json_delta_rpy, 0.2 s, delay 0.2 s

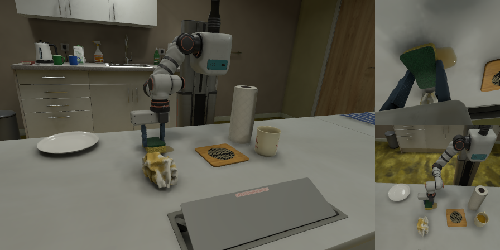R 403 -371 32, 7 1 -100, -6 100 0, 53. Camera 1125 -566 346, -88 36 -32, 37 93 5

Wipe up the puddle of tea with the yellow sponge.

{"arm": {"position": {"x": -0.1, "y": 0.5, "z": -0.5}, "grip": 0.49}}
